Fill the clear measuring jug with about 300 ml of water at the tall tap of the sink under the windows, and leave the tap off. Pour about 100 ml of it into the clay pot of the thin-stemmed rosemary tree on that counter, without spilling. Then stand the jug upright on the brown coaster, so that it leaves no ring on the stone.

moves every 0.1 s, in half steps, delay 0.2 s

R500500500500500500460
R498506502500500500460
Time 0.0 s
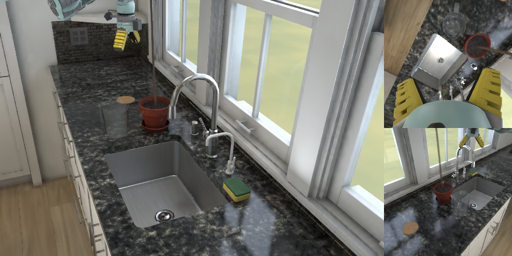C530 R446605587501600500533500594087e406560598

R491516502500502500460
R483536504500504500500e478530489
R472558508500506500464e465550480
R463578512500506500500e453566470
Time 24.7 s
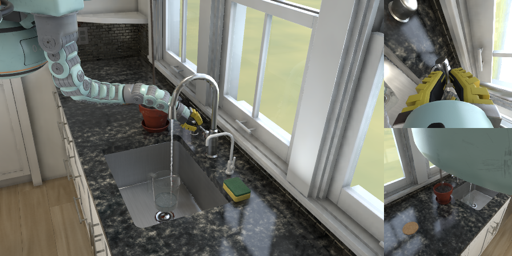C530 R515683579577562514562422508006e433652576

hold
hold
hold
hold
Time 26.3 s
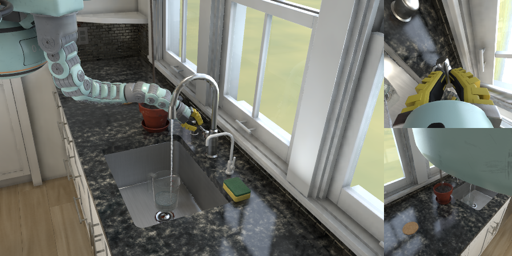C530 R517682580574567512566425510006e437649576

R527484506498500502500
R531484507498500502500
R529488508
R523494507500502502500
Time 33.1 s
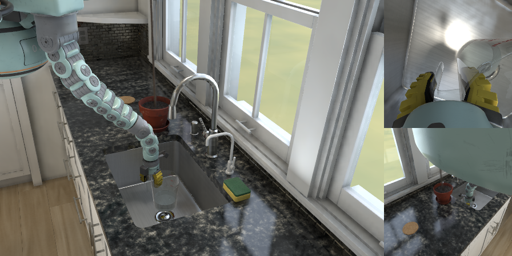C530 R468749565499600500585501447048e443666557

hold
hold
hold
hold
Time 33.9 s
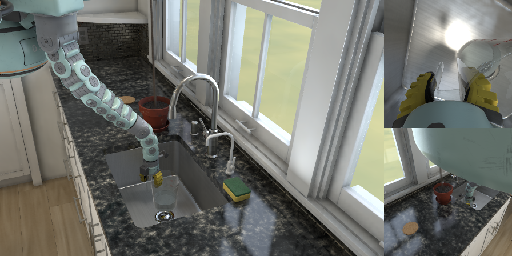C530 R467749565499600501585501447048e442664557

R504440501e473460511
R502436498e470460514
R504438501498500498500e479456512
R502452498e493458505
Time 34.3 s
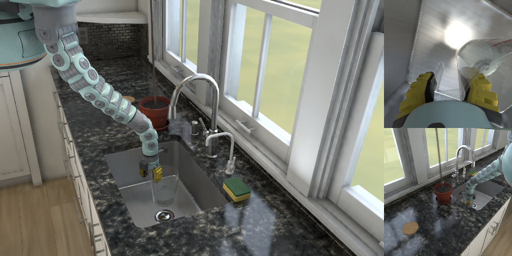C530 R468739565499600501585501447048e439656559

R502458500e495462505
R502460500e497462503
R502456500e495460505
R502458500e498458502
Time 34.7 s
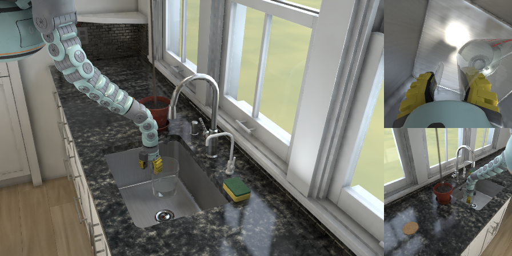C530 R468730565499600500585501447048e439648559

R502460500498500498500e495462503
R502460500e494466507
R502456498e490464508
R502452500e495458505
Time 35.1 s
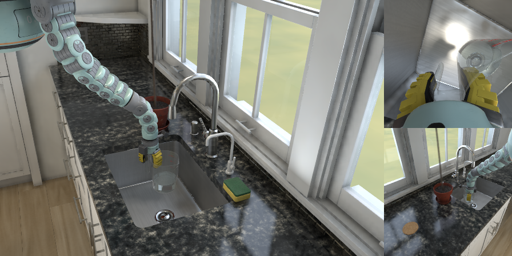C530 R468722565499600500585501447048e439640559

R502456498e497460503
R502458502e497462505
R504458501e499460504
R504460499e504456499
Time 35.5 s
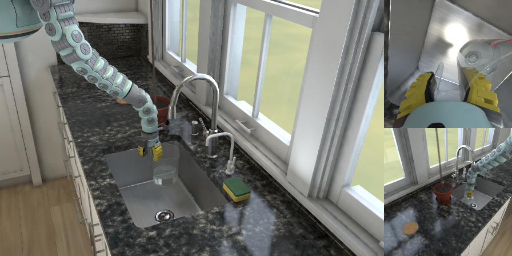C530 R468714565499600501585501447048e439631559

R500472502498500498500e511460496
R502484500e513476497
Re506492501
Re497504505
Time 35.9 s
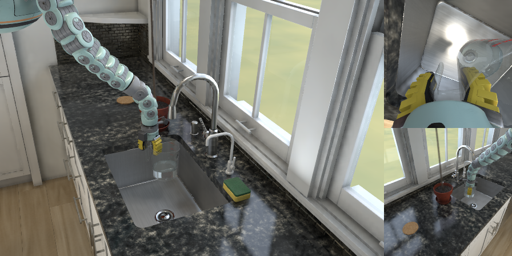C530 R468707565500600500585500447048e442623557

Re493506505
Re493506505
Re493506505
Re495506505
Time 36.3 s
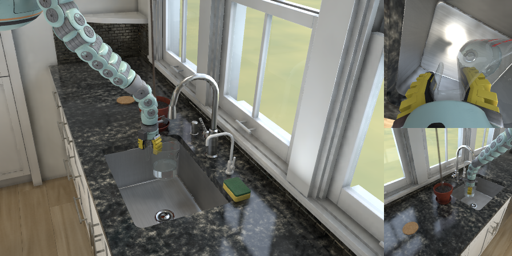C530 R468707565500600500585500447048e443623557

Re495506505
R502496500e489506506
R503488503e477508513
R503478503e462512525
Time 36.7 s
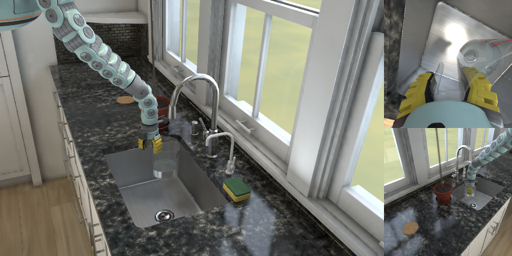C530 R468707565500600500585500447048e442623557

R507460504e454504533
R504448499e457496538
R504432499498500498500
R504422499498494498500
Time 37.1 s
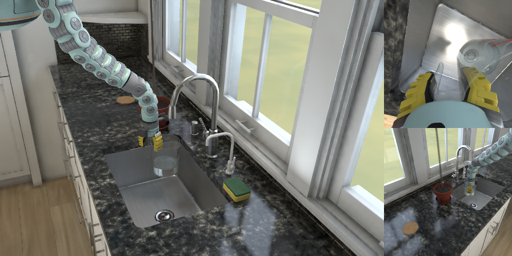C530 R468702565500600500585500447048e435623563

R502428500496490499500
R497440503493484503500
R498456508493476505500
R494470509493470505500
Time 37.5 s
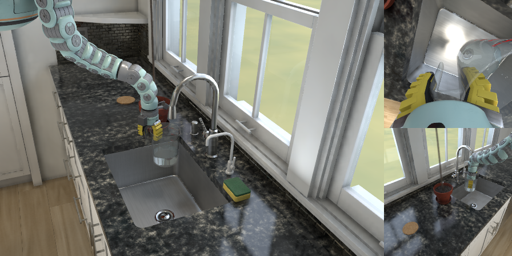C530 R468686565499600499587500451048e430618571

R494482511491466504500
R491486512490464506500
R492488510489462506500
R494488511489462506500
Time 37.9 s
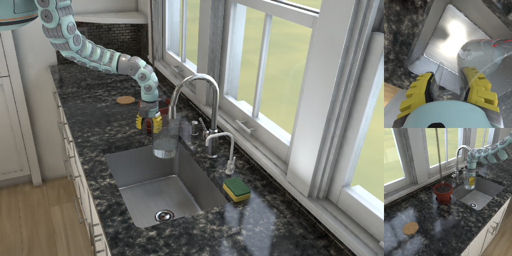C530 R466682567495600494595502468048e429616574

R491488512490462506500
R492488510490464506500
R490488508490464506500
R490490510490464506500
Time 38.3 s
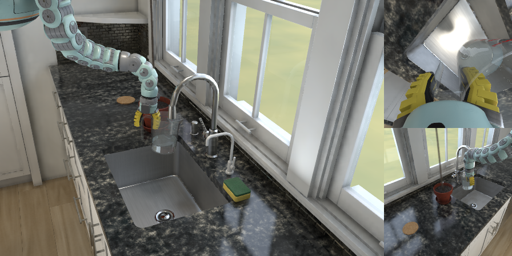C530 R464680569492599486600507493048e429616577

R492488510491462504500e491494521
R492490510491462504500e491490523
R492488510490464506500e490494518
R492488509490464506500e488498516
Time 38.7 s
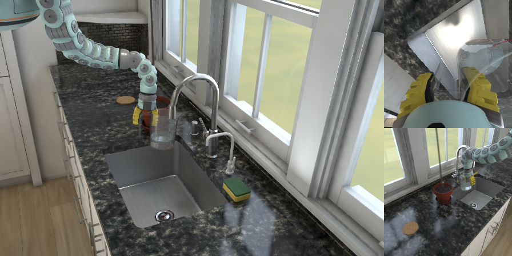C530 R462678572492597476597513521048e427614581

R494486511493464505500
R490490510493464505500
R496486511490464506500
R502484511490464506500
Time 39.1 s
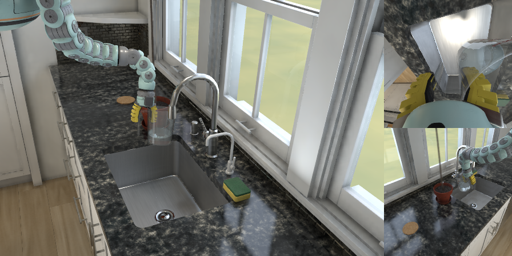C530 R460677573493595469589520541048e424614584

R508482510490464506500
R510480510492464507500
R516478510492462507500
R520476510493462505500
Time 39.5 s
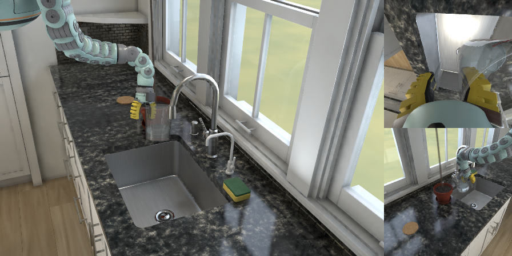C530 R461674575497592460573529562048e424613586

R520476510493464505500
R520476510493464505500
R522476511492464507500
R520476510490462506500
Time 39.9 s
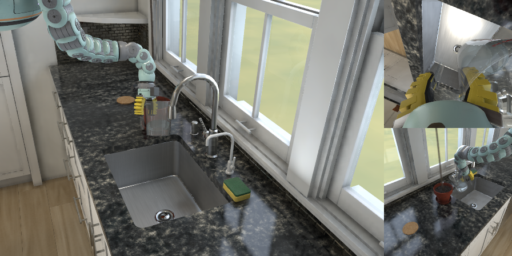C530 R464670577502590456556535575048e425611588

R522476511490462506500
R522476511493464505500
R522474511493464505500
R522474511492464507500
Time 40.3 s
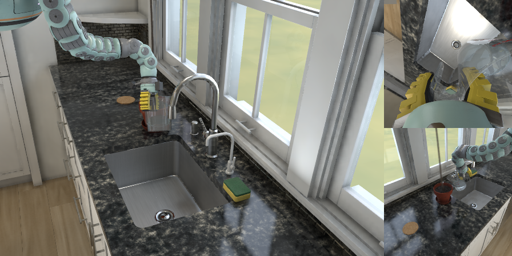C530 R468665579509587451532544584048e426609590

R521476509492464507500
R523476509492464507500
R520476510492464507500
R520476510490464506500
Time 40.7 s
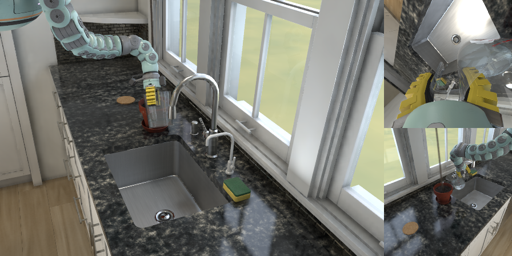C530 R472661581518585450508550586048e425608592

R516478510491468504500
R510482508490474500500
R504484509487484495500
R496486509485490493500
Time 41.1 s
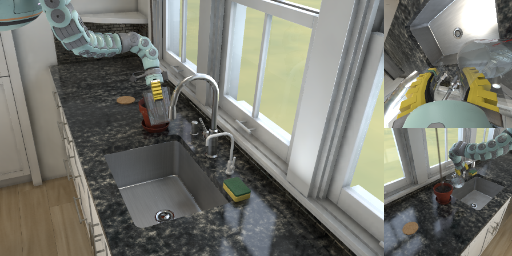C530 R476657583526582449486556582048e424607594

R492490509484498488500
R488492508484502486500
R486494507484506486500
R488494510486504487500
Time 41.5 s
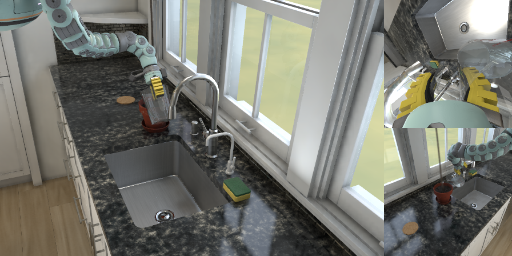C530 R475654585534574441486566574048e421608596

R492496509488504489500
R492498507492504490500
R495498505495502495500
R495498503498502498500
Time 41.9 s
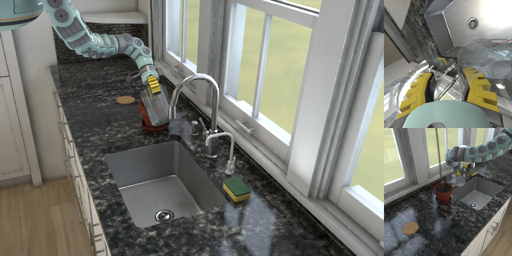C530 R473654586538564433494574567048e421609598

R500496502
R500498502500500498500
hold
hold
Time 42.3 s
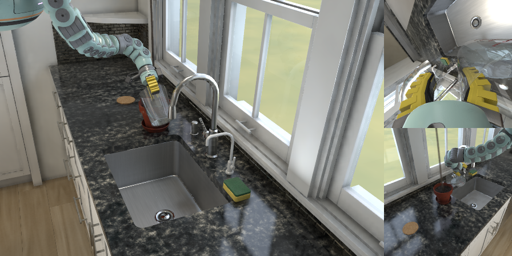C530 R472654587538562432496575566048e421609598

hold
hold
hold
hold
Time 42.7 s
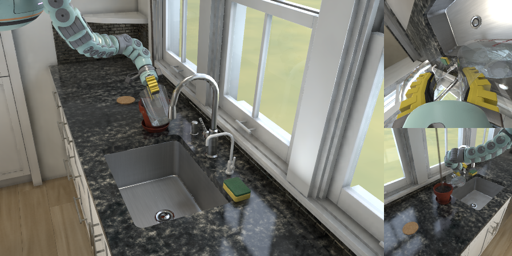C530 R472654587539562432496575566048e421609598

hold
hold
hold
hold
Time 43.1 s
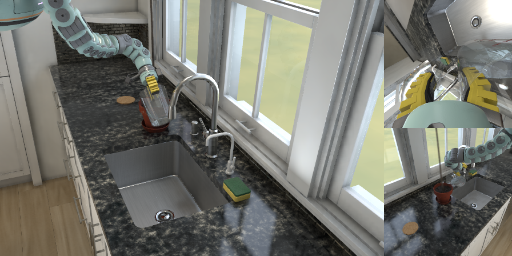C530 R472654587539562432496575566048e421610598

hold
hold
hold
hold
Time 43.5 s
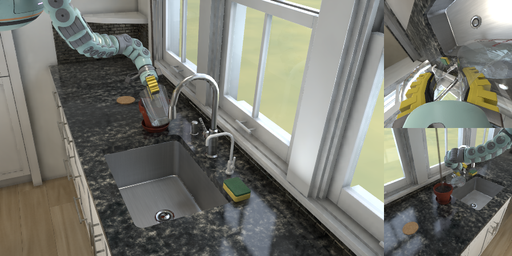C530 R472654587539562432496575566048e421610598

hold
hold
hold
hold
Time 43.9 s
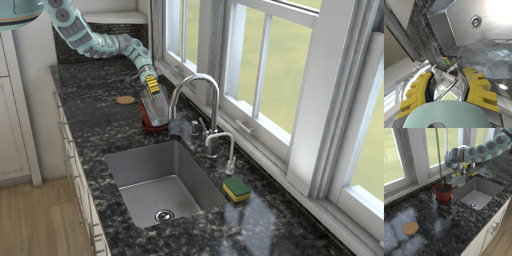C530 R472654587539562432496575566048e421609598

R499496504497500497500
R496494507493500494500
R494492511489500494500
R493490513487500493500
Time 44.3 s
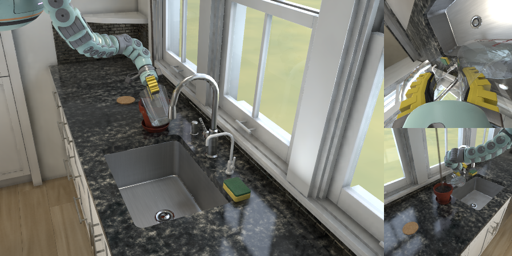C530 R472654587539560430497576564048e421609599

R493488513486500491500
R491490512486500491500
R493492513488500491500
R494492511487500493500
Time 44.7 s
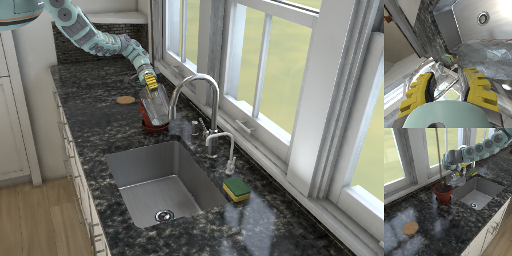C530 R470652589543550424502583556048e423608602

R494492509489500494500
R494492507491500494500
R494494507493500494500
R497494505495500497500
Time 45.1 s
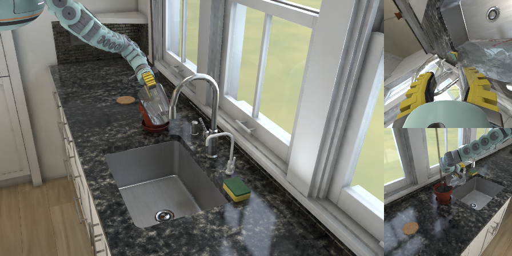C530 R469651591545542421505587550048e425606606

R497496503497500497500
hold
hold
hold
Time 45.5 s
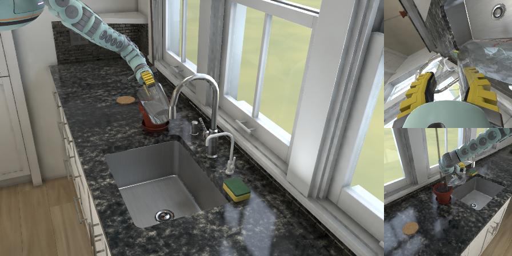C530 R468650592546538420507588546048e425606608

hold
hold
hold
hold
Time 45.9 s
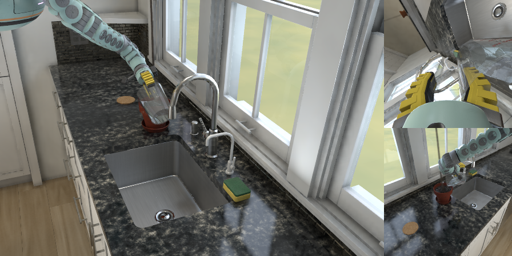C530 R468650592546538420507588546048e425606608

hold
hold
hold
hold
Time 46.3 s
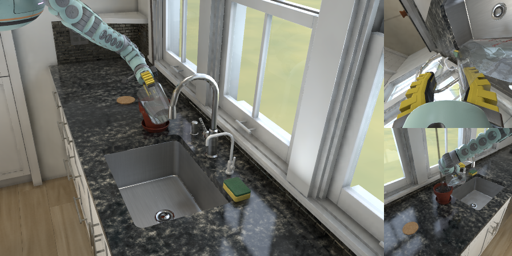C530 R468650592546538420507588546048e425606608

hold
hold
hold
hold
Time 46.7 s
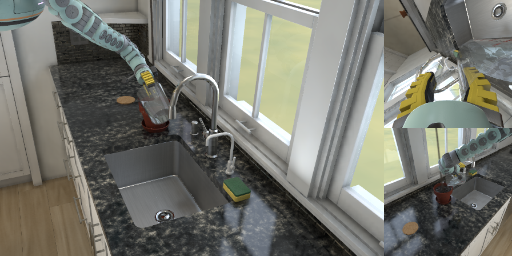C530 R468650592546538420507588546048e425606608

hold
hold
hold
hold
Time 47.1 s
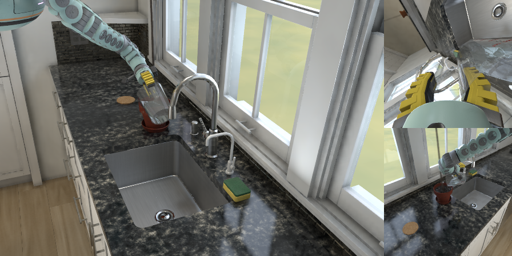C530 R468650592546538420507588546048e425606608

R502502498503500503500e513490497
R505504495509500504500e527478489
R512506490517500508500e545462479
R515508489522500511500e553452472
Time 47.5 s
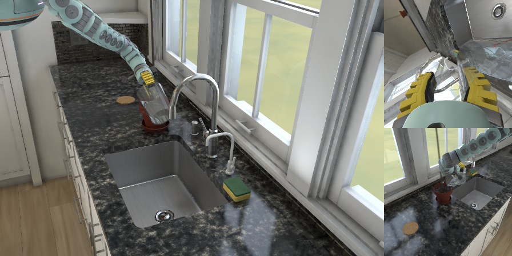C530 R468651592545540420506588548048e427604607

R516510483524502513500e558444469
R512510484524502513500e549450470
R509506486518502510500e536460477
R506504491513500507500e522474484
